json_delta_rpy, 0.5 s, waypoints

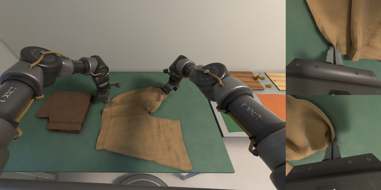R 689 -141 16, 9 16 -98, 77 -64 -3, 2. L 597 246 16, -6 0 -100, -100 -4 6, 3. Base. Head 2 52. Camera 124 3 696, 62 3 -78, 4 -100 0

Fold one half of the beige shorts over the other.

{"right": {"position": {"x": -5.8, "y": -5.3, "z": 19.4}, "rotation": {"roll": -1.1, "pitch": 0.0, "yaw": 3.4}}, "left": {"position": {"x": -3.5, "y": 0.6, "z": 10.2}, "rotation": {"roll": 0.0, "pitch": -0.2, "yaw": 0.0}, "grip": 0.02}}
